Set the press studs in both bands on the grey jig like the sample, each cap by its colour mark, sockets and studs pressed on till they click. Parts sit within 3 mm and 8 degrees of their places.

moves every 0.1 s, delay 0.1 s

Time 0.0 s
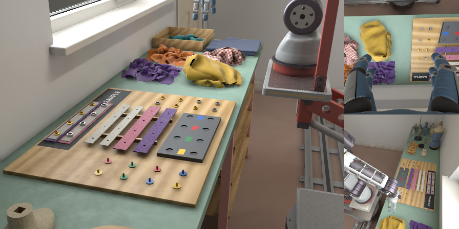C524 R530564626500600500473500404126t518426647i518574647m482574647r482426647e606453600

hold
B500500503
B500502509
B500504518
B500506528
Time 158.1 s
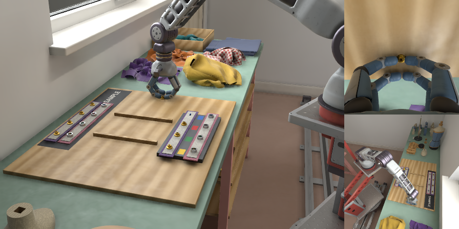C524 R492639608500600500404500527012t519486631i518514631m482508628r482492628e547515562

R501486498t500506497i500492496m500497499r500503499
R504484492i500491496m500496499r500504499
R508482484m500498499r500502499
R514487472t499504498i500493497m500500501r500500501
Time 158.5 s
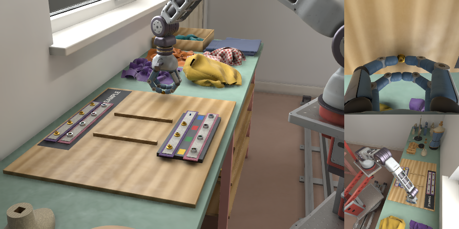C524 R494632605500600500404500527012t519486631i518514631m482507628r482494628e549508558

R519494462i500494498m500501501r500499501
R522499458t500503498i500495498m500502501r500498501
R522500457i500496498
R522500457t500502499m500502501r500498501
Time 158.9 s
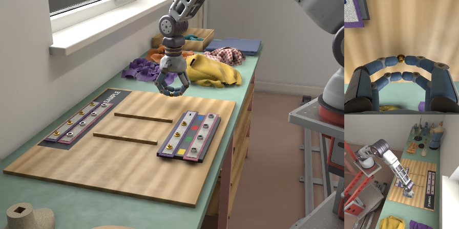C524 R504631585500600500404499528012t519486631i518514631m482509629r482492629e552496550

R522500457
R522500459i500497498
R520500462
R516501468i500497499m500501500r500499500
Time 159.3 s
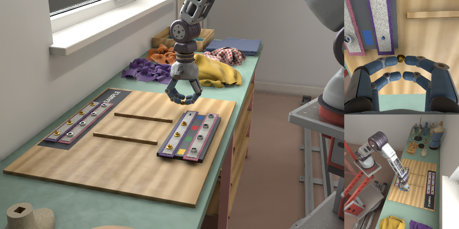C524 R512631569500600500404500528012t518486631i518513631m482510630r482491630e554488542

R513502474
R509504484
R504504492
R501503497
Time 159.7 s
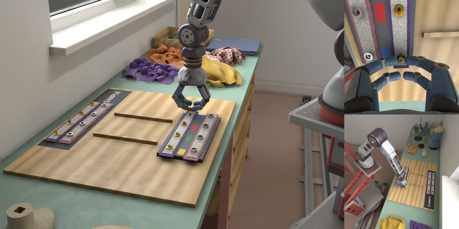C524 R516632562500600500404500528012t518486631i518514631m482510630r482490630e554486539

hold
hold
R500503500
R499506500
R499506500
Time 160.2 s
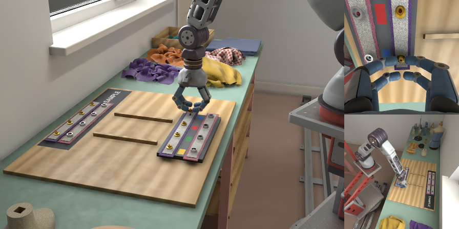C524 R516633561500600500404500528012t518486631i518514631m482510630r482490630e553487539

R500505500t500501499i500498499
R500504500t500501500i500499500
Rt500499500i500501500
R500501500m500501500r500499500
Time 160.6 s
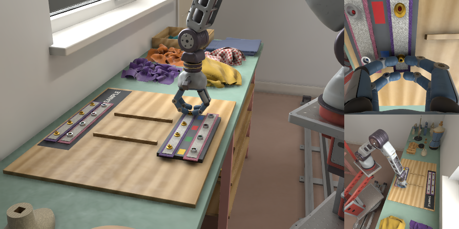C524 R516635561500600500404500528011t518486631i518513631m482510630r482490630e552488539

Rt500498500i500502500m500503500r500497500
Rt500496499i500505499m500507500r500493500
Rt500494499i500507499m500509500r500491500
Rm500507501r500492501
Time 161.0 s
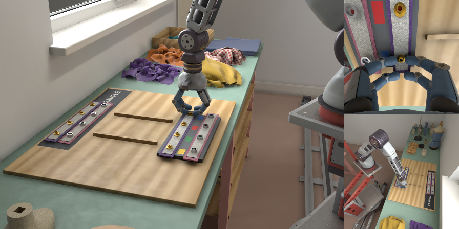C524 R516636561500600500404500528018t518483631i518516631m482514630r482486630e552488539

Rt500498500i500503500
hold
R500498500m500501500
R500495500
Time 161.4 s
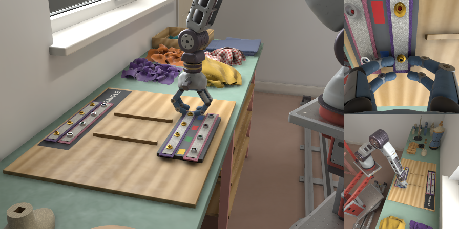C524 R516635561500600500404500528025t518480630i518520631m482520631r482480631e552488539

R502493500t500505500i500497500m500497500r500503500
R505492499i500495500m500495500r500505500
R512493496t500505500i500495500r500505500
R522496493t500503500i500495500m500495500r500505500
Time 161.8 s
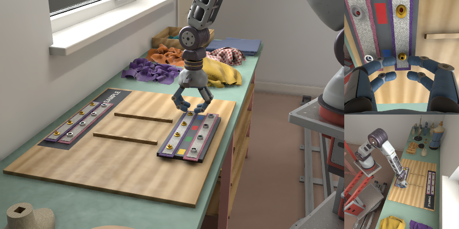C524 R518632561500600500404500528018t518484630i518517631m482517631r482483631e555485538

R528499492t500502500i500495500m500495500r500505500
R528500492t500502500i500495500m500495500r500505500
R524500493t500503500i500495500m500495500r500505500
R517500495t500504500i500495500m500495500r500505500
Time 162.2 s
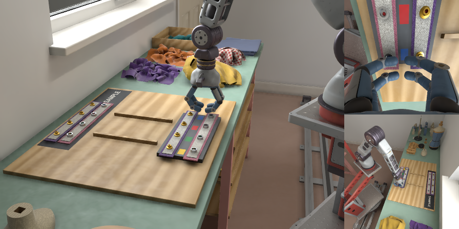C524 R530632557500600500404500528008t518487631i518511631m482511631r482489631e560481538

R510500497t500504500i500495500m500495500r500505500
Rt500504500i500495500m500495500r500505500
Rt500504500i500496500m500496500r500504500
Rt500504500
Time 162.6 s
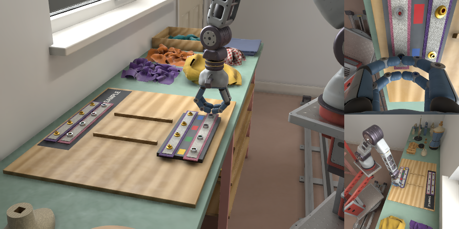C524 R533632556500600500404500528000t518492631i518506631m482507631r482493632e560481538

Rt500501499i500497498m500496498r500504498
R500502500t500506496i500490494m500489493r500511493
R500505500t500502498i500495497m500495497r500506497
R500509500i500496498
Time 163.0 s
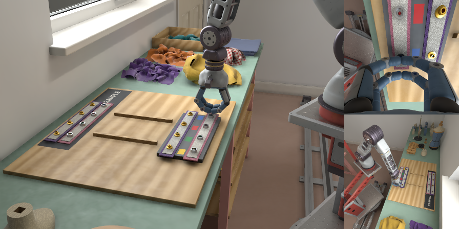C524 R533633556500600500404500528000t518493630i518505630m482506631r482494631e560481539

R500512501
R500515501t500501499i500497498r500504497
R501519500t500509495i500486492m500484489r500516489
R501520500t500517490i500475482m500473476r500527476
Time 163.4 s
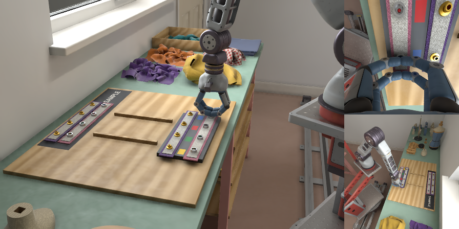C524 R533635557499600499404500527000t518492627i518505627m482506631r482494631e558484540

R502518500t500522488i500469477m500467467r500533467
R502511500t500521489i500469478
R501497500
R498490501t500521487i500469476
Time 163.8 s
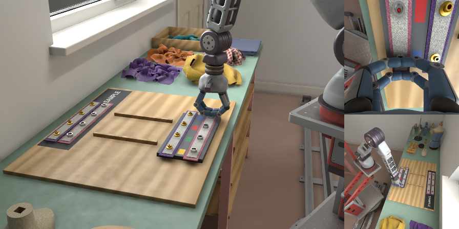C524 R533635557499600498404499527000t518494627i518504627m482505630r482495630e559483540

R492490502t500521483i500469471
R484494505t500521481i500469469
R476497507t501521481
R472499508
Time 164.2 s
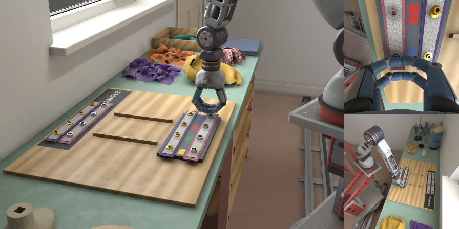C524 R528632558500600500404500528000t517494629i518503630m482505630r482495630e558483538

R474501507
R479502506
R485503504t499520483i500471471m500469470r500531470
R492507502t499516486i500475477m500474476r500527476
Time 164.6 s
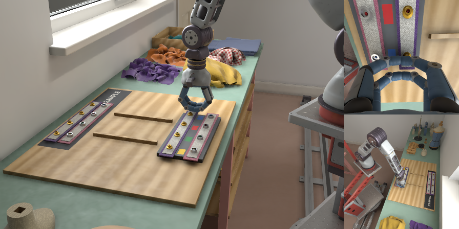C524 R517633561500600500404500528000t520494629i518503629m482505630r482495630e554486539

R497511501t499513489i500480482m500478481r500522481
R500514501t499508493i500485488m500484487r500517487
R501518500t499515488i500478480m500476478r500525478
R501520500t500520485i500471474m500469469r500531468
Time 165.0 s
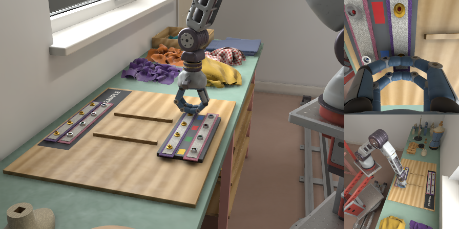C524 R516635561499600499404500527000t519493626i518503626m482505630r482495630e552488540

Rt500520488i500471477
R501511500i500471479
R501497500t500495506i500504506m500500501r500500501
R500489496t500498506i500501506
